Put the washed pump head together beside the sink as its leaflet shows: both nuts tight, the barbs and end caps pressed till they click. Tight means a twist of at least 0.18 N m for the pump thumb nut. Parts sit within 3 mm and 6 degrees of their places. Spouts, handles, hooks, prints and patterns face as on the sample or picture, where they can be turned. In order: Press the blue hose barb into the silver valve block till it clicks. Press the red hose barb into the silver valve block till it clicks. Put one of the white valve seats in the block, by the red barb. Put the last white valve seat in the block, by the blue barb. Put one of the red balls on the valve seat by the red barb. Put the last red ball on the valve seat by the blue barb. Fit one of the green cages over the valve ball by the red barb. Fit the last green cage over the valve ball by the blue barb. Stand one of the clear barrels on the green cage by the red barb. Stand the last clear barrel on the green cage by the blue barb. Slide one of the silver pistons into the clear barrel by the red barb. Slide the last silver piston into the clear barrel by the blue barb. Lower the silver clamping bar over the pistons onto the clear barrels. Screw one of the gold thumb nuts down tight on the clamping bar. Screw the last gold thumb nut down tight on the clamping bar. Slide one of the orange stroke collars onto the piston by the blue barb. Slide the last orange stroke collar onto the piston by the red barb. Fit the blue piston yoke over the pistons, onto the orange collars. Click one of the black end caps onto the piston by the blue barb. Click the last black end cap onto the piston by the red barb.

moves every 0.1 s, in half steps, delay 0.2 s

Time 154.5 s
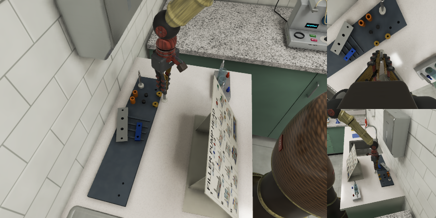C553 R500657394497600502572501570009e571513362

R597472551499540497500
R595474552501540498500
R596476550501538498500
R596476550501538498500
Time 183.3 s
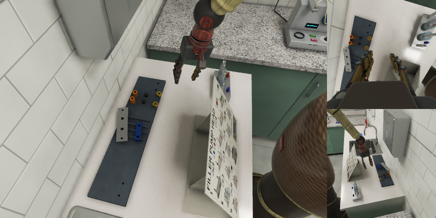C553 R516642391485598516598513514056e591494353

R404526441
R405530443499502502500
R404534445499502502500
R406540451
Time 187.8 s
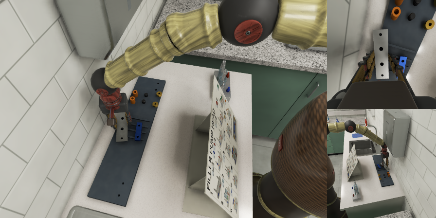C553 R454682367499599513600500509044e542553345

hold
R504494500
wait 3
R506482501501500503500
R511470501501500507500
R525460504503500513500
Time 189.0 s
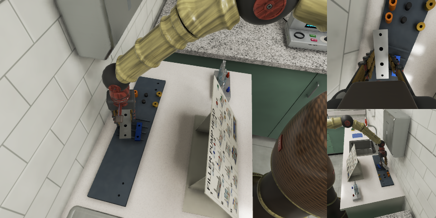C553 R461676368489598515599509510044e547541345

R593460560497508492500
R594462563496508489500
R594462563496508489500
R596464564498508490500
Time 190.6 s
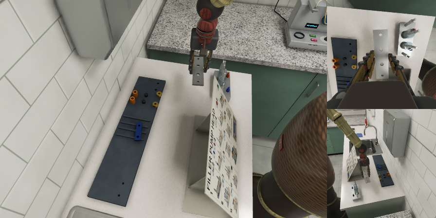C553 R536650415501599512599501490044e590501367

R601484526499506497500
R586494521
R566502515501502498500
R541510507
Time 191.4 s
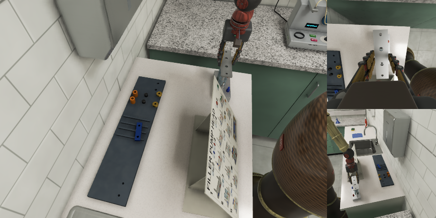C553 R564649423502599512599500485044e606495370

hold
hold
hold
R500496496
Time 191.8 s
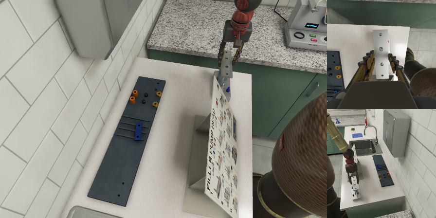C553 R565649423502599512599500485044e606495370

R498496495
hold
hold
hold
R504498497
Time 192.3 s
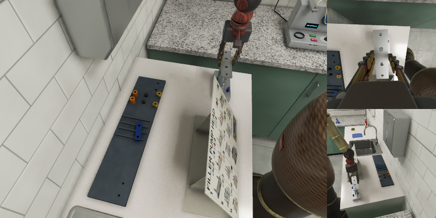C553 R564649423502599512599500485044e606495370

R504502497
R502506496
R501506498501502498500
R501506498
R501506498
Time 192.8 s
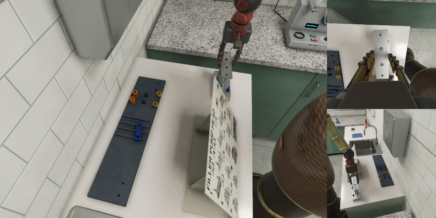C553 R564650423502599512599500485044e605495371

R502506496
R502506496
R502506496
R502508496
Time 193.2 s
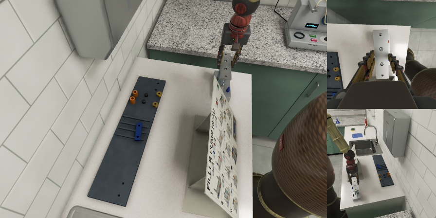C553 R564652423503599513599499484044e604497372

R501508498
R501506498
R501504498
hold
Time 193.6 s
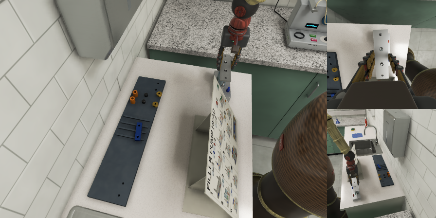C553 R564655423503599512599499484044e603498373

R502498496
R502496496
hold
R504498497
R504500497
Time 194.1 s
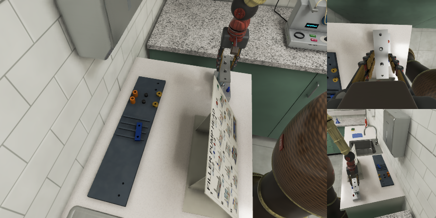C553 R564656423503599513599499484044e603499373

R501504498
R499506497
R502508496
R502508496
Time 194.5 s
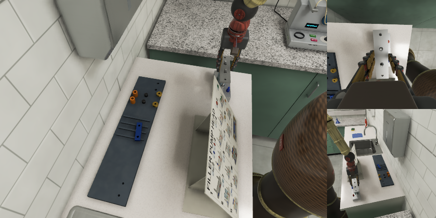C553 R564657423503599513599499484044e602499374

R502508496
R501506498
R502508496
R502508496
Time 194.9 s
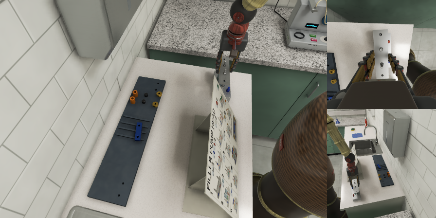C553 R564659423503599513599499485044e601501375

R502508496
R504506497
R503506499
R504508497
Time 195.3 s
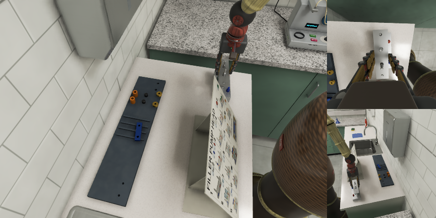C553 R564662423502599513599499485044e600502376

R504508497
R502506496
hold
R502496496
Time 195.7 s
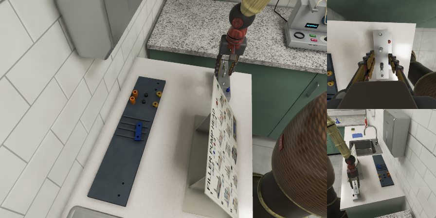C553 R564664423502599513599500485044e599504377

hold
hold
hold
hold
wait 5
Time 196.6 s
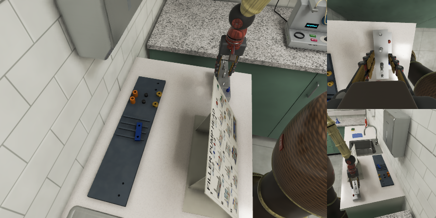C553 R564664423502599513599500485044e599504377

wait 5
R502496496500500500510
R502496496500500500508
hold
hold
R501496498
R501496498502500501500
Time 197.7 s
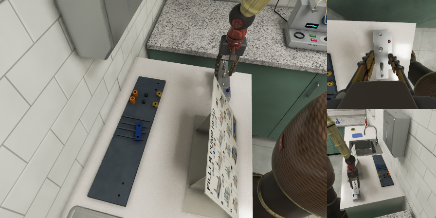C553 R564664423502599512599500485049e599504377

hold
hold
R501484498
R493472501497500501500
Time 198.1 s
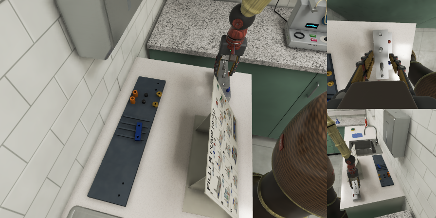C553 R564664423502599513599500485052e599504377

R472468506495498502500
R448476510493494501485
R424488509491490500500
R410498502488488501500
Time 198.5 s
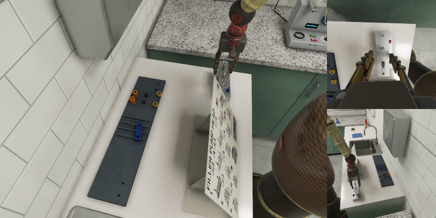C553 R562660423501599512599500485052e600502376

R402508491487486503500
R398512480487484503500
R399516474492482503500
R398518471496482503500
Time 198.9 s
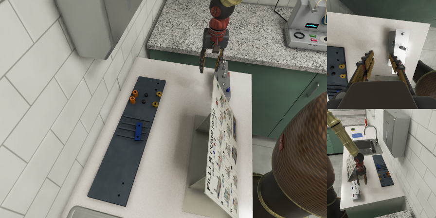C553 R545660424501600504600499493048e592507378

R399522469498484504500
R397522469499484502500
R399524469501484503500
R402526469501484503500
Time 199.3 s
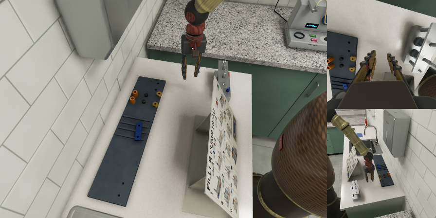C553 R524664419501600500600499505037e580516378

R408526469501484503500
R416526471501486503500
R434524476501490503500
R451522482499494502500
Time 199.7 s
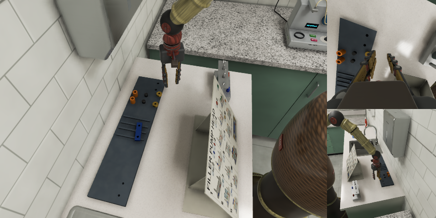C553 R504670413501600500599499516037e568526375

R471520490
R487516496
R496508498501500503500
hold
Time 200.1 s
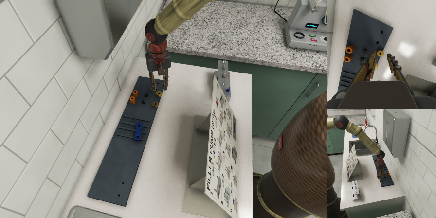C553 R493675409501600500598499521037e561534373

hold
hold
hold
hold
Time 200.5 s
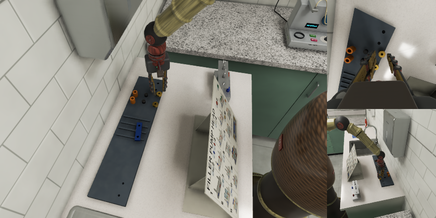C553 R492677409500600500598500521037e561535373

hold
R504496502
hold
hold
hold
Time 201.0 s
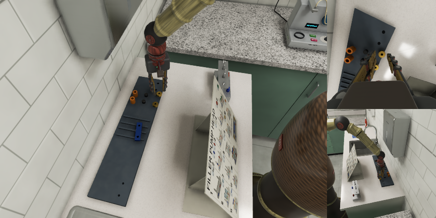C553 R492677409500600500598500521037e561535373

R503504499500488500500
R503512499500476500500
R504520497500470500500
R503520499500472500500
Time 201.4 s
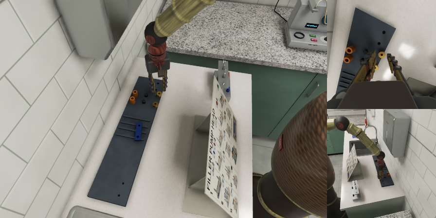C553 R492678409500600500597500526037e561535374

R503518499500482500500
R503516499
hold
R503502499
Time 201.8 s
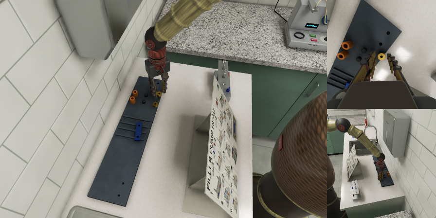C553 R492682409500600500591500541037e559539374

R503496499
R503496499500500500480
hold
hold
hold
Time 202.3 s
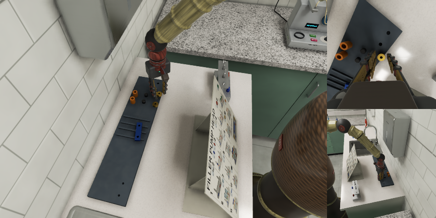C553 R492683409500600500591500541037e559540374

hold
hold
hold
hold
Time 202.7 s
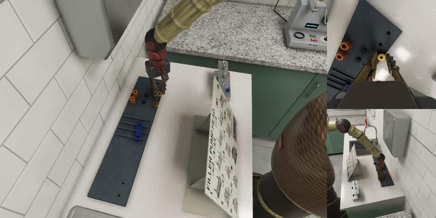C553 R492683409500600500591500541025e559540375

hold
hold
hold
hold
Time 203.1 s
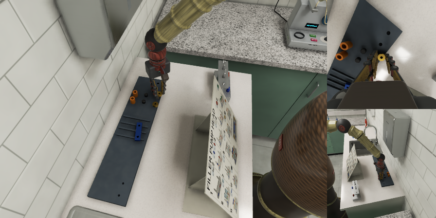C553 R492683409500600500591500541024e559540374

R504484500500500500504
R513470502
R534456513501498503500
R563452522500496500500
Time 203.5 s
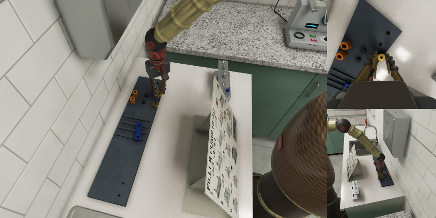C553 R492682410500600500591500541024e559539374

R586452534500494500500
R597456540498492499500
R602460542498492499500
R602462542499492497500
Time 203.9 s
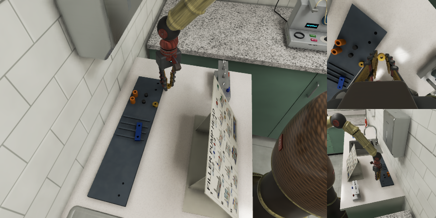C553 R505673415499600501590500544024e567529376

R602462542501492498500
R603462540501492498500
R603462540501492498500
R603462540501492498500
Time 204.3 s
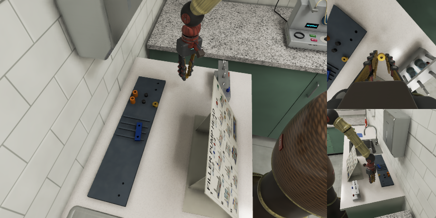C553 R525666424499600500587501549024e579519380

R603462540501492498500
R601464540501492498500
R597466538499492497500
R593472533499492497500
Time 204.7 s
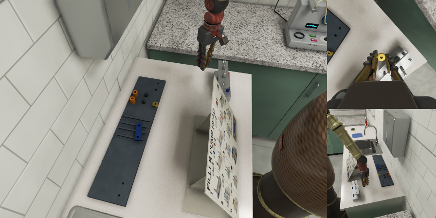C553 R548658434499600500584501554024e595508384

R578480528
R562490520501496498500
R541500512
R525508504
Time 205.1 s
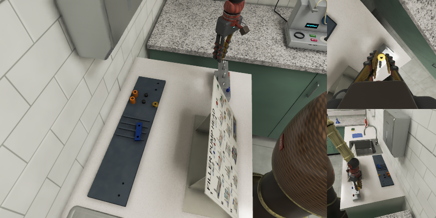C553 R563655439499600499582501557024e603505386

hold
hold
R501496498
hold
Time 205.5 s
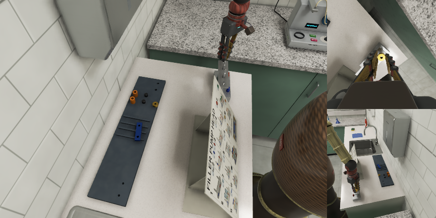C553 R567657441500600500581500558024e605505387

hold
hold
hold
R500496496
hold
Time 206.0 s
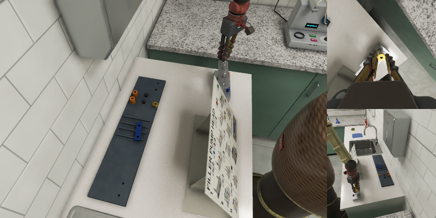C553 R567657441500600500581500558024e605505387

hold
hold
R501498498
R503502499
R503506499
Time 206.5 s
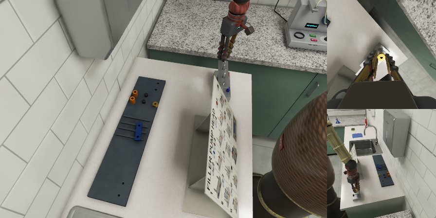C553 R567656441500600500581500558024e605505387

R503508499
R501508498
R501508498
R502508496
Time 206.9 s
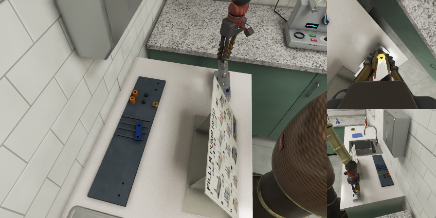C553 R567658441500600500581500558024e605506388

R502508496
R502504496
R502496496
hold
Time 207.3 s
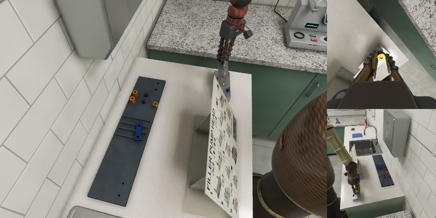C553 R567660441500600500581500558024e604508389

hold
hold
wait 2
R502498496500512500500
R504498497500526500500
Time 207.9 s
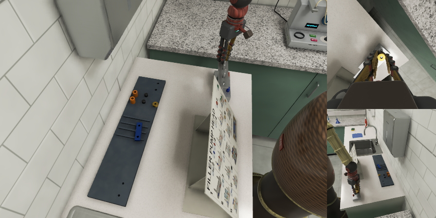C553 R567660441500600500581500558024e604508389

R504498497500552500500
R504498497500576500500
R504498497500596500500
R504498497500606500500
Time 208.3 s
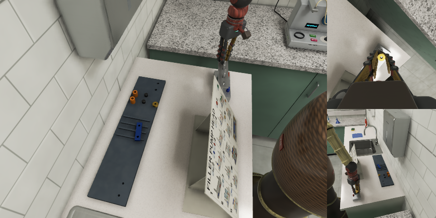C553 R567660441500600500590500543024e604508389

R504498496500612500500
R503498495500612500500
R503498495501612498500
R503498495501612498500
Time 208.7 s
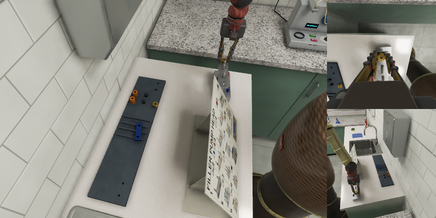C553 R567661441500600500596500474024e604507389

R503498495500614500500
R503498495498614499500
R501498494498612499500
R501498494498612499500
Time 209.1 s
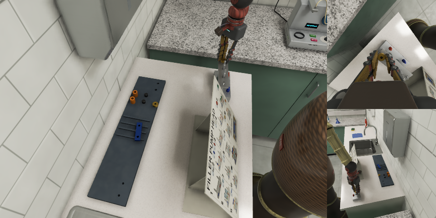C553 R567661441500600501550501413024e604507389

R501498494498612499500
R501498494498610499500
R501498494498594499500
R500498496498572499510
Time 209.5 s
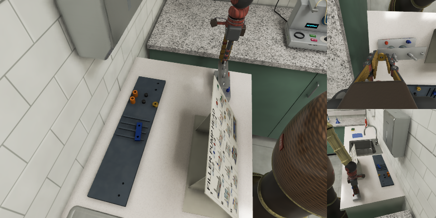C553 R567661441500600501475500403024e604507388

R500498496498538499505
R500498496500508500500
R500498496500476500500
R500498496500448500500
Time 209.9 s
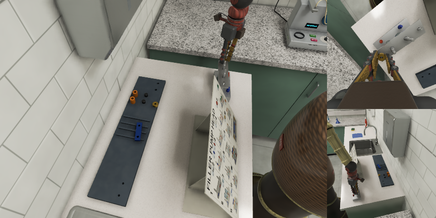C553 R567661441500600500430500428024e604507388

R501494498499418502500
R503496499499396502500
R503496499500386500500
R503496499500382500500
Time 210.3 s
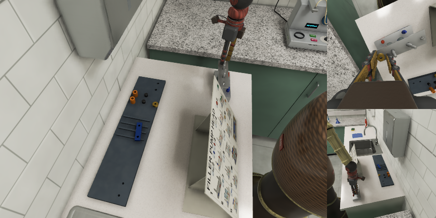C553 R567661440500600500456500410029e604507388

R501496498500382500500
R503496499500382500500
R503496499500384500500
R503496499500384500500
